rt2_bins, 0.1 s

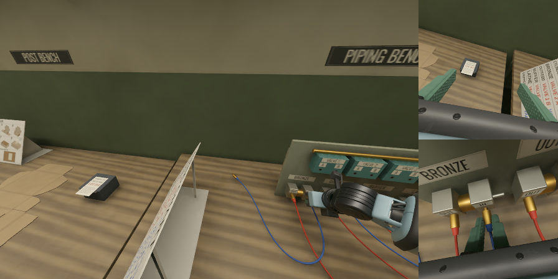R 525 -403 918, 57 -11 -82, -19 -98 0, 15. L 359 516 1251, 83 -9 -55, -11 -99 0, 110. Base. Camera 168 0 1405, 87 0 -49, 0 -100 0

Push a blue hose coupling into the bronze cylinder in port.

0 130 128 128 128 128 128 254 128 128 128 128 128 128 0 128 128 128
